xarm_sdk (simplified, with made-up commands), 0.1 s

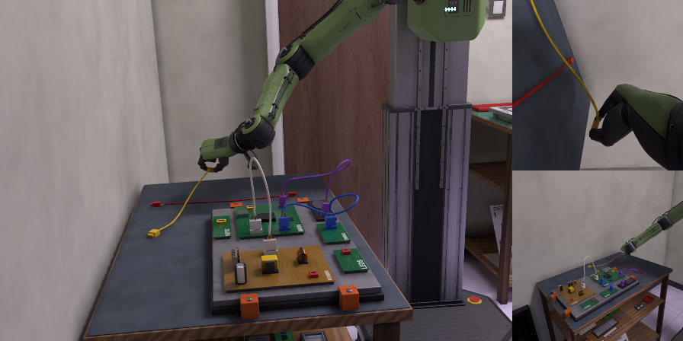R 121 -701 851, -69 -18 -70, 2 -97 24, 5, tips 15 34 124, 15 62 125, 7 44 63, -10 42 56. Base. Camera 1671 -613 1271, -96 3 -27, 4 100 -5
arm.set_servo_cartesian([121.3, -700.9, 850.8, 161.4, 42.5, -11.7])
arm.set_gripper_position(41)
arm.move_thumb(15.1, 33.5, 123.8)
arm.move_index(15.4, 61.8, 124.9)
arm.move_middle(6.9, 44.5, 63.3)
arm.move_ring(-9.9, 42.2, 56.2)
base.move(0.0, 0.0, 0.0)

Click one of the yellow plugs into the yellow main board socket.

arm.set_servo_cartesian([131.8, -702.8, 869.1, 152.9, 29.6, -32.1])
arm.set_gripper_position(0)
arm.move_thumb(17.1, 50.5, 117.8)
arm.move_index(18.4, 44.8, 118.9)
arm.move_middle(6.9, 45.5, 62.3)
arm.move_ring(-9.9, 43.2, 55.2)
